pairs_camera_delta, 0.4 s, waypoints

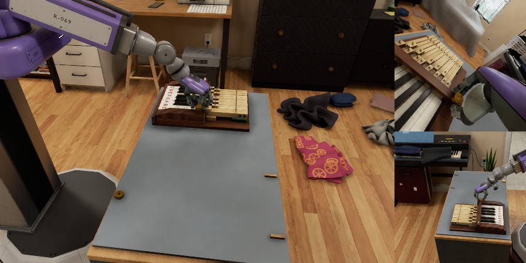R 6 -95 1047, -1 80 60, 100 5 -5, 25, tips 15 26 122, 26 65 123, 8 67 123, -8 29 66, -17 31 57. Base. Camera 663, 0 -79 -61

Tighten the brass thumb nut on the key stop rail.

position x=+0 y=+1 z=-1 rotation rx=+0.5 ry=-22.8 rz=-18.4 grip=+12 thumb thumb_x=+0 thumb_y=-4 thumb_z=+0 index index_x=-3 index_y=+8 index_z=+0 middle middle_x=-2 middle_y=+6 middle_z=-1 ring ring_x=-1 ring_y=+2 ring_z=+11 little little_x=+0 little_y=+0 little_z=+8 | base forward=+0 left=+0 turn_left=+0.0
